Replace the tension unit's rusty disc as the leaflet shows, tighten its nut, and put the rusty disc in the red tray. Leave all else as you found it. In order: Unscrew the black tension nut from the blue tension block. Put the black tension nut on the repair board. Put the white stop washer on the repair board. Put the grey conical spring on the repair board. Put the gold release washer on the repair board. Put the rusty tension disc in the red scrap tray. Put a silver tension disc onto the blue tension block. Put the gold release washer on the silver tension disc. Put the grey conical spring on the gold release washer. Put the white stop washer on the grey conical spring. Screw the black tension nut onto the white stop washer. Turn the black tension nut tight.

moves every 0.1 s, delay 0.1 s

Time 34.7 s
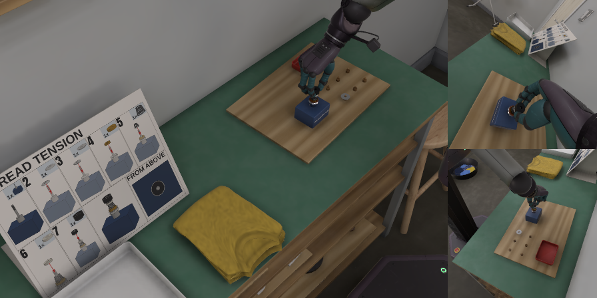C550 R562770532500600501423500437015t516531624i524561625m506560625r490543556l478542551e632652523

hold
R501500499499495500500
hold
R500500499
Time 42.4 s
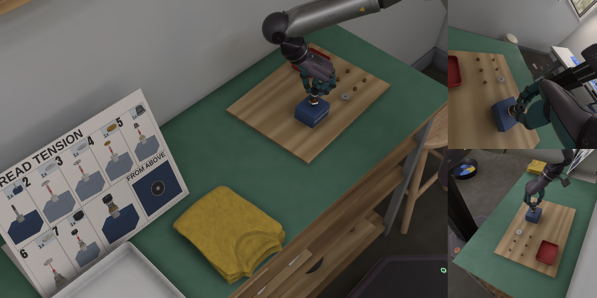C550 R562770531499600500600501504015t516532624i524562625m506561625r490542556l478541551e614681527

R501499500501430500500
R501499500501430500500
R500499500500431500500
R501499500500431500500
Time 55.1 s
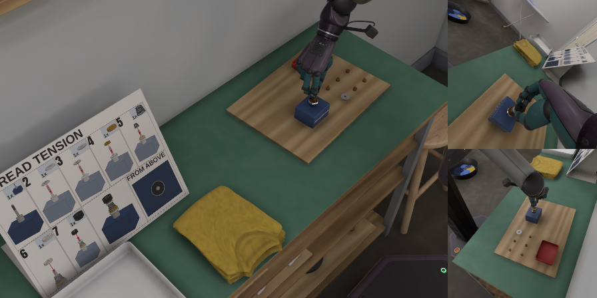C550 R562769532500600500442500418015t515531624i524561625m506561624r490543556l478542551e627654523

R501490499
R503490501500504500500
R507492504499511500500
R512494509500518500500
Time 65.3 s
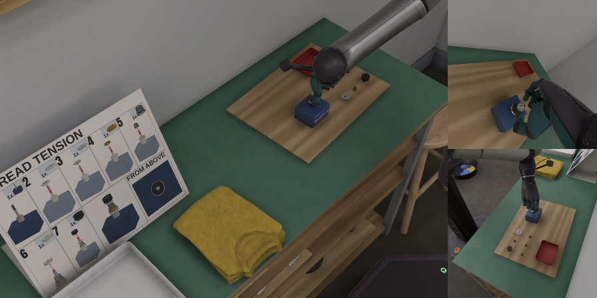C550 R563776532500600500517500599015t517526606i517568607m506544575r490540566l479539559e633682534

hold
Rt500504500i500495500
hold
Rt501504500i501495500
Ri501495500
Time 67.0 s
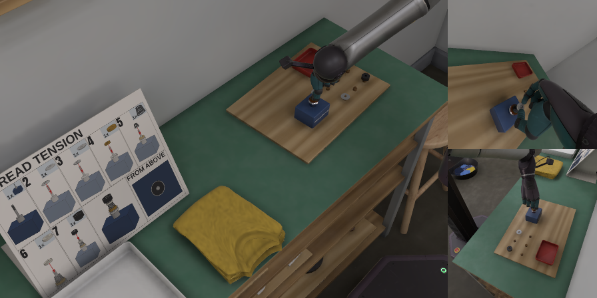C550 R563773532500600500517500599005t517532607i518559608m506544568r490540560l479540555e633681534

R503485504
R508488511t501507496m500500497r500501498l500500498
R515493523
R524498536e530496504
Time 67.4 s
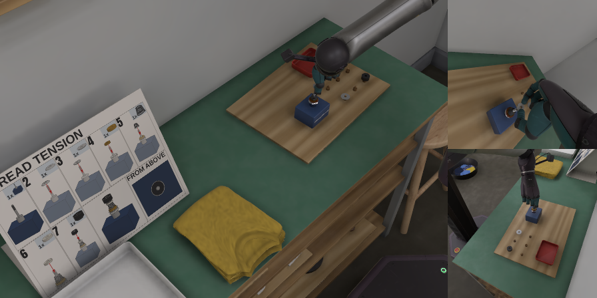C550 R564769534500600500517500599005t517532607i518559609m506544565r490541558l479540552e635677534

R530505546m500501498r499501499l500501499e538499505
R535511552e541503505
R536518554e538506504
R536525554r500501499l500501499e533510503
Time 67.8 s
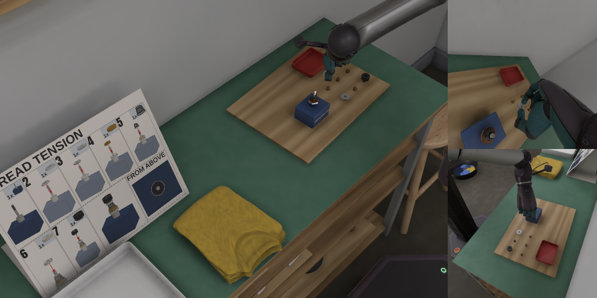C550 R574771549500600500517500599005t517532607i518559609m506545563r490542557l478541551e647676535

R533533549e525517503
R528541542e519526504
R521543530
R513539518
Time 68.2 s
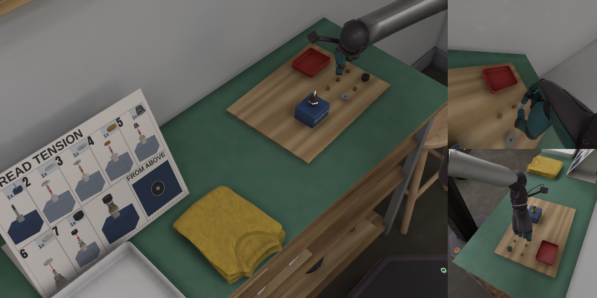C550 R584782565500600499517501599005t517532607i518559609m506545562r490542556l478542551e656681536

R507529508
hold
hold
R500501499
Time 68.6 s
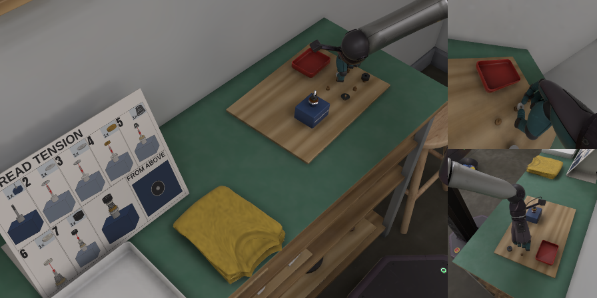C550 R587791568500600500517500599005t517532607i518559609m506545562r490542556l478542551e657688537

hold
hold
R501501499
R502502499
R502504499
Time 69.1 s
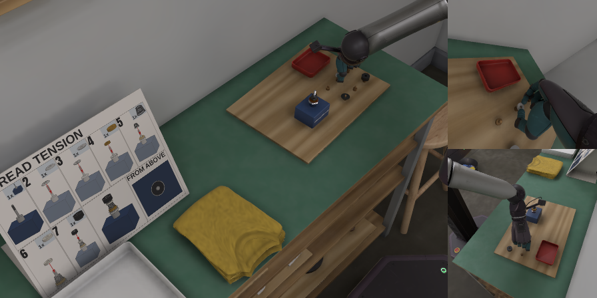C550 R587792568500600500517500599005t517532607i518559609m506545562r490542556l478542551e657688537

R501505499
R501506499
R500506499
hold
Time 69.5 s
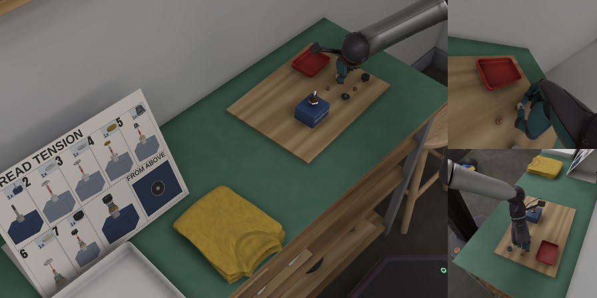C550 R587794568500600500517500599005t518532607i518559609m506545562r490542556l478542551e656689537

hold
hold
hold
Rt501503498i501496498
Rt500499500i500499500
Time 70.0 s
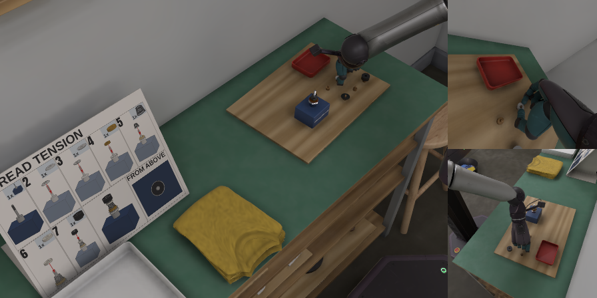C550 R587795568500600500517500599005t518532607i518559609m506545562r490542556l478542551e656690537

Rt500498500i500502500
Rt500495501i500505500
Rt499493500i499510500m500499503r500499502l500499501
Rt499496499i499507499m500499507r500497503l501497503
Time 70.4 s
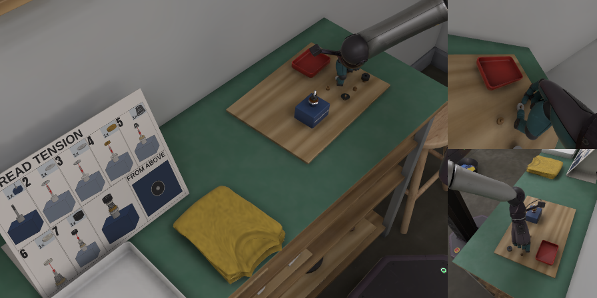C550 R587795568500600500517500599008t518530607i518561609m506545562r490542556l478542551e656690537

Rm500498507r500499506l501498505
Rm500500506r500499504
R501496499m500500505r500500503l500500502
R501489499r500500502l500500503
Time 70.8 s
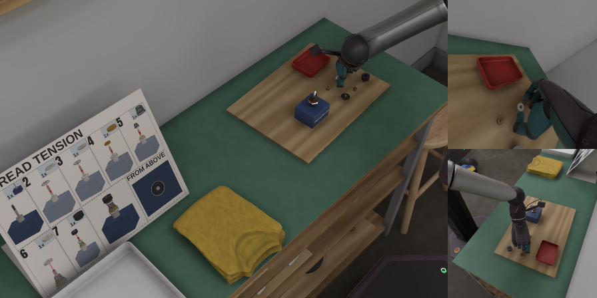C550 R587795568500600500517500599015t517526606i517568608m506543570r490540562l479539555e656690537

R500481499m500500502r500500502e504489499
R499476498r500500502e505488499
R496469492m500500501r500500502l500500502
R490461483r500500502
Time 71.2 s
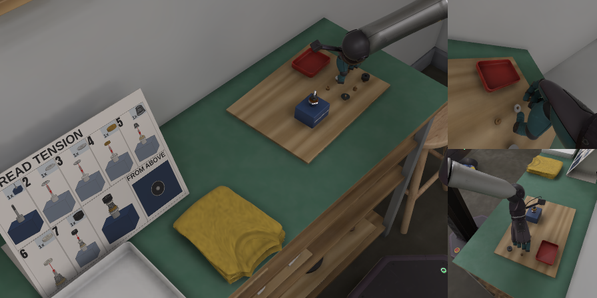C550 R587790568500600500517500599015t517526606i517568608m506543574r490540564l478539558e657687537

R483457472
R475458461e482476496
R470464452e474483496
R467471446e469491497
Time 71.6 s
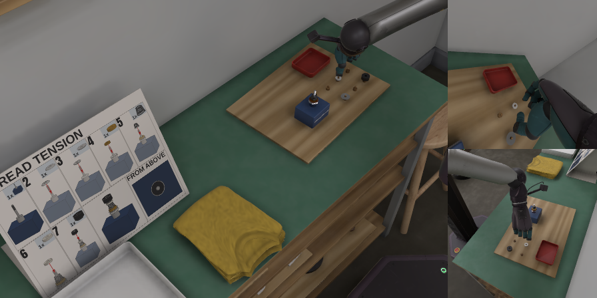C550 R582777560500600500517500599015t517526606i517568608m506543574r490540566l478539560e655679536

R465479444
R465486444
R469493449
R475498459e467507496
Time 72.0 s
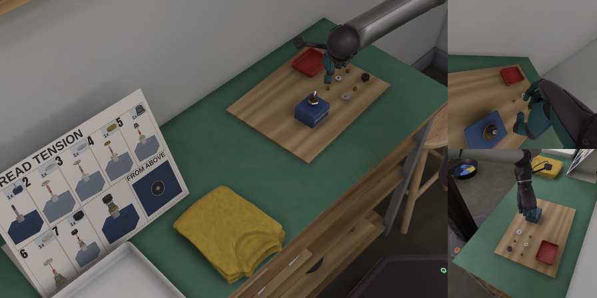C550 R570769543500600500517500599015t517526606i517568608m506543574r490540566l478539560e644676535

R484502472
hold
hold
hold
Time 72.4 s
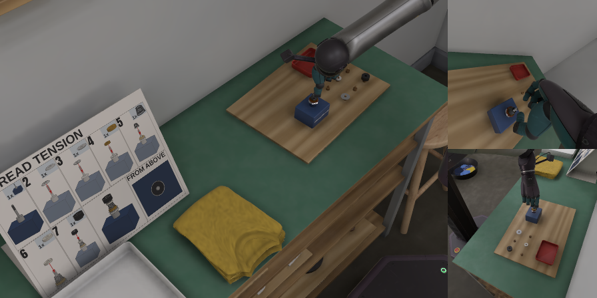C550 R563769532500600500517500599015t517526606i517568608m506543574r490540566l478539560e635678534

hold
R501501499
R501504500
R501510500
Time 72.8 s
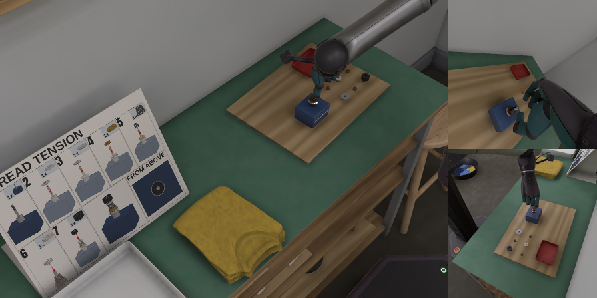C550 R563769532500600500517500599015t517526606i517568608m506543574r490540566l478539560e635678534

R501515500
R501519499
R501520499
R500517499
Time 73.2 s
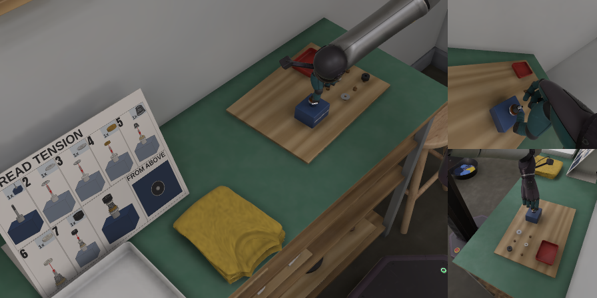C550 R563774532500600500517500599015t517526606i517568608m506543574r490540566l478539560e633681534

R501513499
hold
R501503500
hold
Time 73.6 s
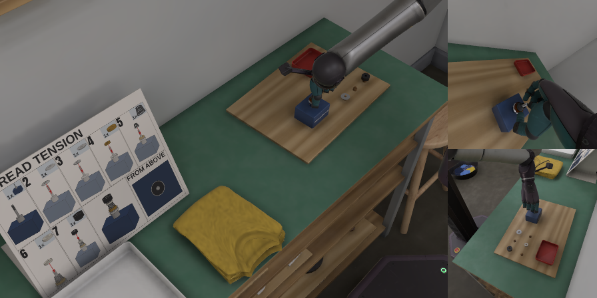C550 R563779531500600500517500599015t517526606i517568608m506543574r490540566l478539560e632683534

hold
hold
Rt501505500i501495500
hold
Ri500495500
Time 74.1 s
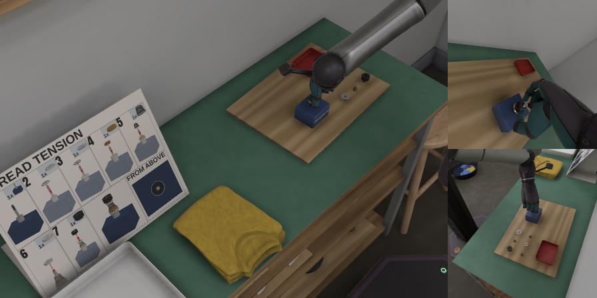C550 R563779532500600500517500599011t517528606i518566608m506543574r490540566l478539560e632684534

Ri500495500
Rt500501500i501495500
Rt500502500i501495500
Rt500503500i501495500
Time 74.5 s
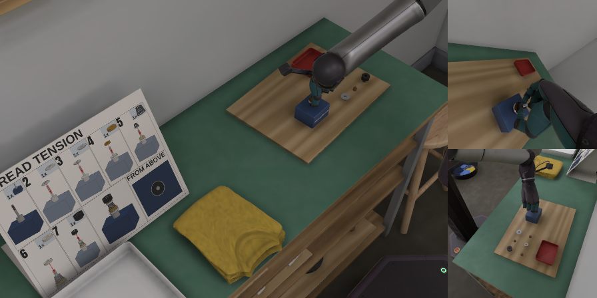C550 R563779532500600500517500599005t518531606i518560608m506543574r490540566l478539560e632684534

Rt500499500i500499499
Rt500502499i500497498m500500499r500500499l501500499
Rt501505497i501495496m500500497r500500497l501500497
R501499499t501506497i501495497
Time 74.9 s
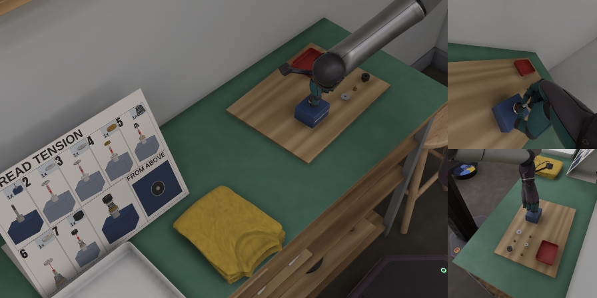C550 R563779532500600500517500599005t517532606i518559608m506543574r490540565l479539559e632684534

R501496500i501494497m500500497r500500497l501500497
R501493500m500500497r500500497
R501488500m500500497r500500497l500500498
R501485499m500500497r500500497l500500498
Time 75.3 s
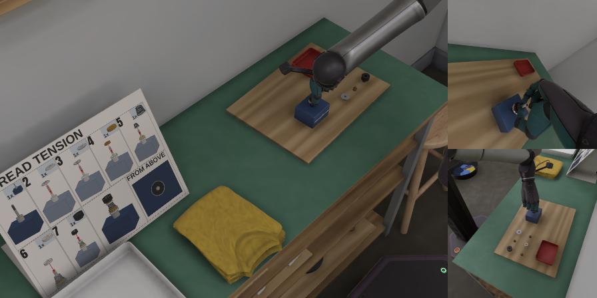C550 R563778532500600500517500599004t518533606i518559608m506543570r490540561l479539556e632683534

R501483499e504494500
R500483499m500500497r500501497l500501498
R501483500
R500484501m500500497l500501498
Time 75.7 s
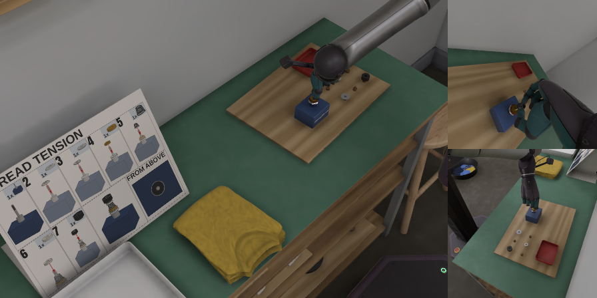C550 R563772532500600500517500599004t518533606i518559608m506543566r490540558l479540553e634680534

R498486508
R495491518m500501498r499501499l500501499
R490498533
R486507545e498510501
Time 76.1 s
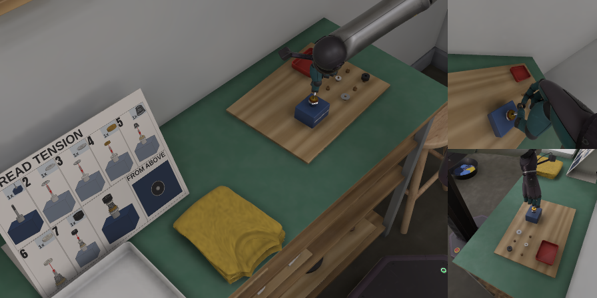C550 R562769535500600500517500599004t518533606i518559608m506544563r490541557l478541551e635678534

R484519553m500501499r500502499e496518502
R484530554e492527502
R486541547e488533501
R489548537e484536499
